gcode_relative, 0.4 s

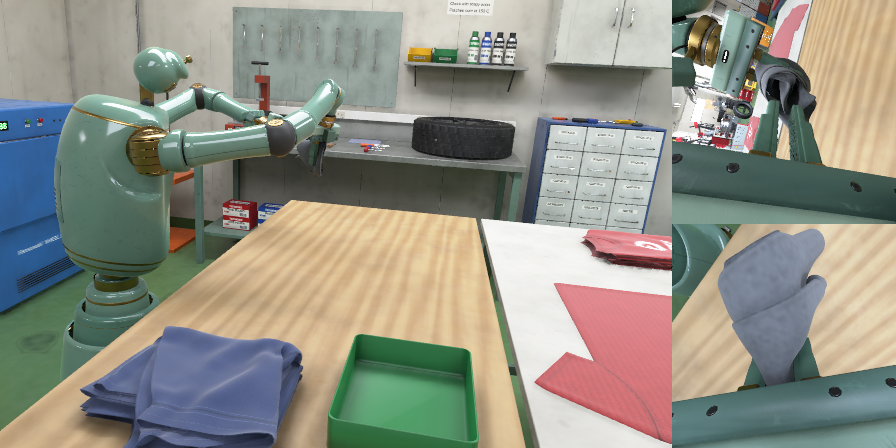R 589 -130 258, -8 21 -97, 94 34 0, 16. L 549 -20 302, 34 -91 -24, -28 15 -95, 12. Base. Camera -42 -1616 525, 42 87 -28, 91 -42 5

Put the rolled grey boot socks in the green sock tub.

T1 G91 G1 X0.0 Y0.0 Z0.0 A0.0 B0.0 C0.0 S12.0
T2 G91 G1 X0.0 Y0.0 Z0.0 A0.0 B0.0 C0.0 S12.7
M100 (base) -11.9 -85.0 -3.3
